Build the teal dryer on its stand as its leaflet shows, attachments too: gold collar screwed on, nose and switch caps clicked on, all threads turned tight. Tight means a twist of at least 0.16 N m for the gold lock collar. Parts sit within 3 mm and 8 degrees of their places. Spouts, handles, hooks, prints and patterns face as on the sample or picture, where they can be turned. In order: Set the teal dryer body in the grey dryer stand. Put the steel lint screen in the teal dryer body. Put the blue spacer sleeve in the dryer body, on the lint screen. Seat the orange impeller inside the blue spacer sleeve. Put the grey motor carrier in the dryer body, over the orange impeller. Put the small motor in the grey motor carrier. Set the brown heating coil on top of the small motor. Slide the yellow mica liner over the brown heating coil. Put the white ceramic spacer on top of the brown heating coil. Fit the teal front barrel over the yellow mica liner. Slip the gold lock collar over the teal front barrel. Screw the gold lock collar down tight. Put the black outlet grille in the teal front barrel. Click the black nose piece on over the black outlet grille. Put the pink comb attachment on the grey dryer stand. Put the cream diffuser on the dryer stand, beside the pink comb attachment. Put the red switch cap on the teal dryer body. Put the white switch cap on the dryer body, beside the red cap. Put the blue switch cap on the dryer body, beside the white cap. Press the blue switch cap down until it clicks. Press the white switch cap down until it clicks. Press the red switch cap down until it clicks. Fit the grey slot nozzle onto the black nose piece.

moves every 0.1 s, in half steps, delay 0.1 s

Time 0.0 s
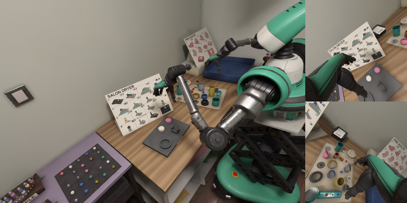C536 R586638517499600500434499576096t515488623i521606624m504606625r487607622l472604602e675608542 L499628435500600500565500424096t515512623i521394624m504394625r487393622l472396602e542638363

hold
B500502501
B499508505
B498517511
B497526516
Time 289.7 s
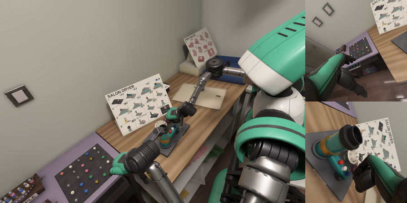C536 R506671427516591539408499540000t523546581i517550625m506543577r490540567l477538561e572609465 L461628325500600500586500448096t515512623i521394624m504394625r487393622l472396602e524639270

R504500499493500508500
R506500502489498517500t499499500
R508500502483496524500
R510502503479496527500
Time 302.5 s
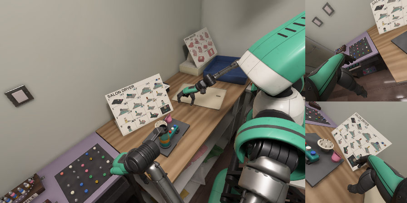C536 R530665468479598502409480536065t515507624i524587626m506587625r490541566l478539560e642609487 L461628325501600500586500448096t515512623i521394624m504394625r487393622l472396602e524639270

R555496591500498492500
R555498591500498492500
R552498592500498494500
R552498592500496494500
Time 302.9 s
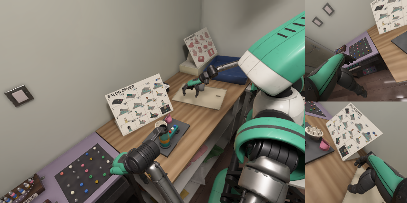C536 R543664490485599501407486535065t515507624i524587626m506587625r490541566l478539560e659610481 L461628325500600501586500448096t515512623i521394624m504394625r487393622l472396602e524639270

R553498591500496492500
R555498591500498492500
R555500591500498492500
R555500591500498492500
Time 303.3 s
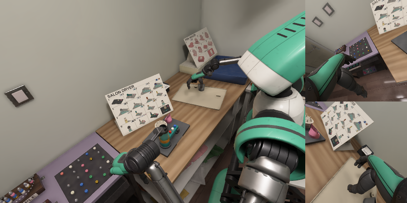C536 R553664507490599500406490533065t515507624i524587626m506587625r490541566l478539560e663610478 L461628325500600500586500448096t515512623i521394624m504394625r487393622l472396602e524639270

R553502591500498492500
R553506591500498492500
R553514589500496492500
R547522581500498494500
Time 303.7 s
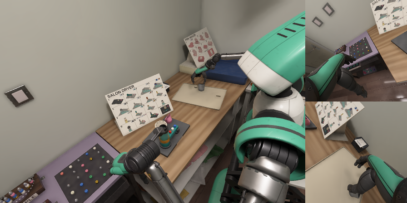C536 R565664527495600500405496532065t515507624i524587626m506587625r490541566l478539560e663610478 L461628325500600500586500448096t515512623i521394624m504394625r487393622l472396602e524639270

R536530563501498496500
R524534540
R511532518
R505524506
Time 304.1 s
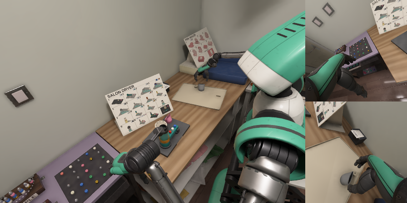C536 R574671541498600500405499530065t515507624i524587626m506587625r490541566l478539560e659610480 L461628325500600500586500448096t515512623i521394624m504394625r487393622l472396602e524639270

hold
R500502500501502498500
hold
R498498499500500500500
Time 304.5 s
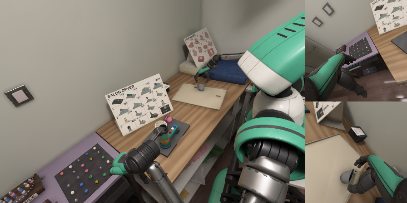C536 R574674542499600500405499531065t515507624i524587626m506587625r490541566l478539560e659610481 L461628325500600500586500448096t515512623i521394624m504394625r487393622l472396602e524639270

R498504499
R498514499
R498526499
R498536501
